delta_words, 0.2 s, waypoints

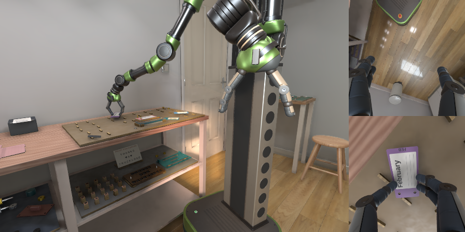R -412 243 1205, 1 99 10, 100 -1 1, 39, tips 0 -29 146, 12 27 147, -12 27 147. L 191 82 424, 0 100 0, 87 0 -48, 126, tips 0 75 145, 12 -74 147, -12 -74 147. Base. Camera 295, -1 22 98, 100 3 0

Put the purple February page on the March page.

R up 4 close 15t500504499i500497499m500497499 L right 0 B500500500
